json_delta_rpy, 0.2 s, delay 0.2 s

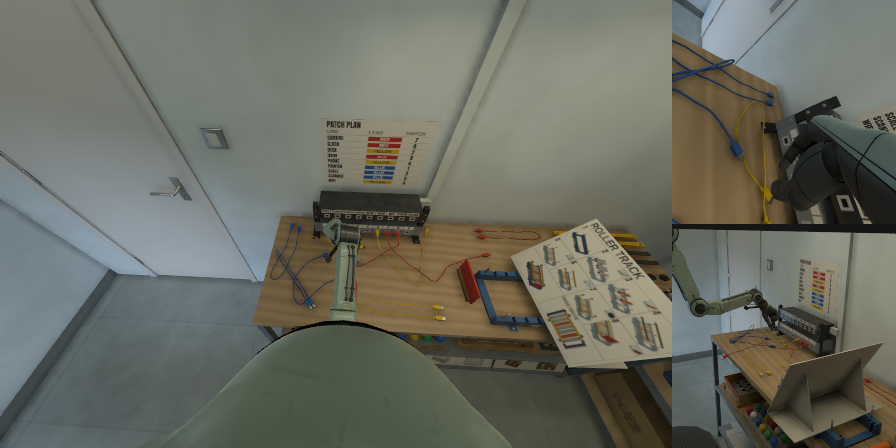R 686 15 111, 22 -27 -94, 78 63 0, 7, tips 19 38 148, 21 76 151, 8 52 89, -13 48 80. Base. Head 2 51. Camera 106 3 944, 63 3 -78, 4 -100 0

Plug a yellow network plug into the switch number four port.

{"arm": {"position": {"x": 0.0, "y": -0.1, "z": -4.8}, "rotation": {"roll": -0.1, "pitch": 0.2, "yaw": -0.2}, "grip": 0.05}}
